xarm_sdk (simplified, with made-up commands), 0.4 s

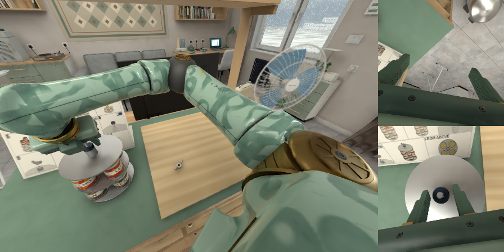R 564 -83 202, 47 -18 -86, -34 -94 0, 42. L 443 315 309, 43 -1 -90, -1 100 -1, 110. Base. Head -52 39. Camera 160 -67 489, 48 -61 -63, -78 -62 0
right.set_servo_cartesian([563.6, -83.4, 201.8, 179.8, -30.3, -19.9])
right.set_gripper_position(324)
left.set_servo_cartesian([443.4, 315.4, 308.8, -179.4, 25.3, -179.4])
left.set_gripper_position(850)
base.move(0.0, 0.0, 0.0)
head.move(-51.7, 39.0)

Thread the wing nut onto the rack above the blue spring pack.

right.set_servo_cartesian([526.4, -108.0, 234.3, 179.8, -25.8, -8.5])
right.set_gripper_position(581)
left.set_servo_cartesian([443.3, 315.3, 308.9, -179.4, 25.3, -179.4])
base.move(0.1, 0.0, 0.0)
